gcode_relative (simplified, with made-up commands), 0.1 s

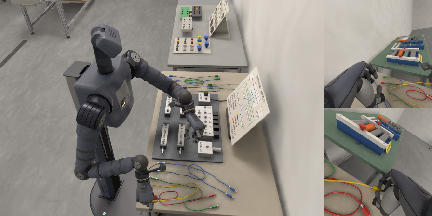R 357 -329 39, 15 13 -98, 25 -96 -9, 1, tips 18 36 106, 19 60 107, 6 45 63, -10 41 57, -22 41 51. L 488 -84 246, -4 -49 -87, -83 51 -25, 11, tips 17 -28 106, 18 -66 108, 6 -44 74, -10 -40 66, -21 -39 60. Base. Camera 649 -961 1250, -24 71 -66, 96 29 -4

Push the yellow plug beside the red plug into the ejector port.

T1 G91 G1 X0.0 Y0.0 Z0.0 A0.0 B0.0 C0.0 S0.0
T1 M100 (middle) 0.0 0.8 -1.0
T1 M100 (ring) -0.9 1.4 -1.3
T2 G91 G1 X0.0 Y0.0 Z0.0 A0.0 B0.0 C0.0 S11.5
